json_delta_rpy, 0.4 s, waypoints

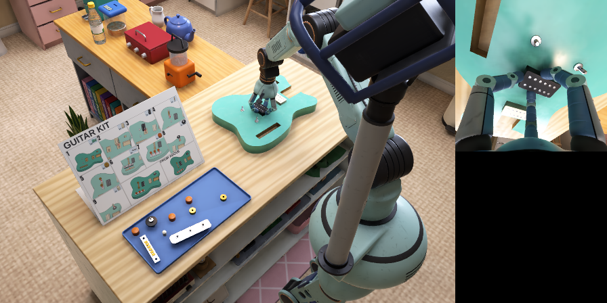R 546 -180 57, 4 -1 -100, 100 -6 4, 34, tips 0 -22 144, 24 12 145, -23 13 146. Base. Camera -225 743 1105, 49 -47 -74, -68 -73 1

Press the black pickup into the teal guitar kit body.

{"arm": {"position": {"x": 0.0, "y": 0.0, "z": 2.0}, "grip": 0.14, "thumb": {"thumb_x": 0.0, "thumb_y": 30.9, "thumb_z": -18.8}, "index": {"index_x": -44.0, "index_y": -22.1, "index_z": -34.0}, "middle": {"middle_x": 41.8, "middle_y": -24.3, "middle_z": -34.9}}, "base": {"forward": -0.8, "left": -0.2, "turn_left": 0.0}}
